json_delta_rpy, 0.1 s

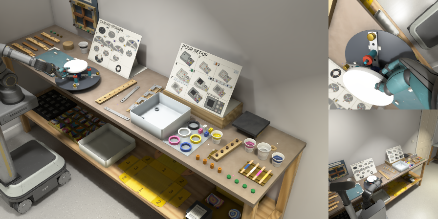R 342 -269 973, 100 0 -6, -6 8 -99, 6, tips 12 28 104, 21 46 105, 6 48 105. Base. Camera -820 -2094 2248, 60 52 -61, 66 -75 -1

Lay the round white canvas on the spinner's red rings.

{"arm": {"position": {"x": 0.3, "y": 0.1, "z": -0.2}, "grip": 0.00, "thumb": {"thumb_x": 0.9, "thumb_y": -0.2, "thumb_z": 0.1}}}
